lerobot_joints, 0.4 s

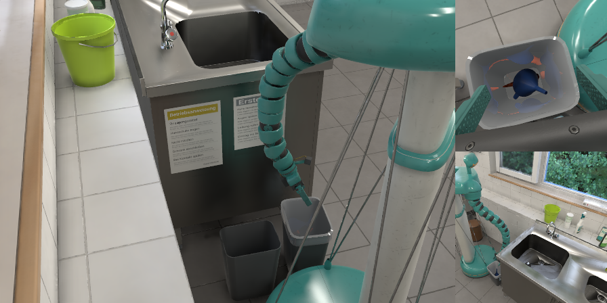R joints 19 18 -1 -13 -35 -11 -20, 273 -311 412, -50 -15 -85, -55 81 18, 110. Torso joints 637. Camera -210 1097 1698, 40 -70 -59, -87 -49 -2
{"j1.pos": 19.4, "j2.pos": 18.2, "j3.pos": -1.2, "j4.pos": -13.3, "j5.pos": -34.9, "j6.pos": -11.2, "j7.pos": -19.6, "grip.pos": 100, "t1.pos": 637.2}

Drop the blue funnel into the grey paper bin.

{"done": true}
